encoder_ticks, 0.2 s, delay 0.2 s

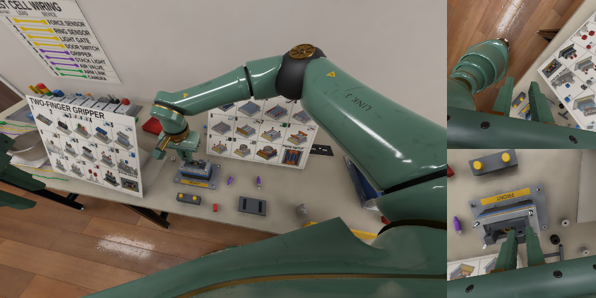R joints 99 3 -109 84 -109 85 -100, 445 34 114, 1 0 -100, 42 91 0, 14. L joints 138 73 -113 137 150 -115 9, 304 290 296, -1 0 -100, 100 -3 -1, 24. Torso joints 373. Base. Camera 126 -18 552, 59 -15 -80, -25 -97 0
3172,2079,804,3005,803,3014,912,14,3616,2875,767,3605,3756,737,2149,24,373,0,0,2048

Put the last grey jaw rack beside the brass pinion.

3169,2077,803,3002,802,3012,912,0,3616,2876,767,3605,3756,737,2149,24,373,0,0,2048
